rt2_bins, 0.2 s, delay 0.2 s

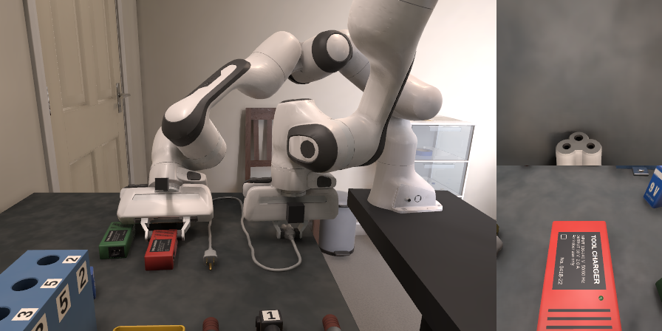R 692 70 21, -10 77 -63, 99 13 0, 50. L 431 32 14, 0 0 -100, -99 -12 0, 24. Camera 513 740 354, 1 -97 -26, -100 -2 2

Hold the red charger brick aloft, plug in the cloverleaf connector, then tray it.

0 128 127 140 128 128 127 128 129 128 142 128 128 129 255
